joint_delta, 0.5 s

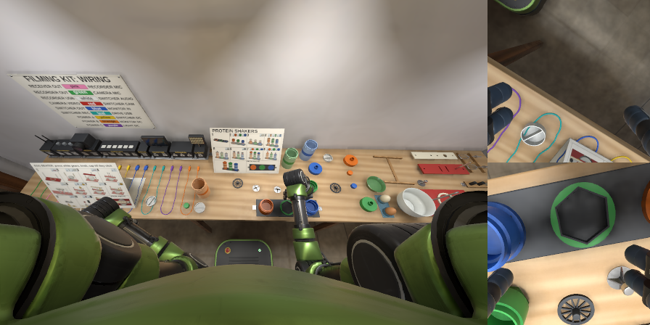R joints -1 -12 108 -39 -99 -88, 377 -280 107, 0 2 -100, 11 99 2, 95, tips 0 -57 145, 12 55 147, -12 55 147. L joints 59 -14 125 -34 -89 -126, 193 520 200, 0 0 -100, -48 88 0, 95, tips 0 57 145, 12 -56 146, -12 -56 146. Torso joints 815. Base. Camera 98 0 955, 51 0 -86, 0 -100 0

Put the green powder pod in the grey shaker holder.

R675566395492585459501t500500500i500500500m500500500 L500500500500500500501t500500500i500500500m500500500 B500500500
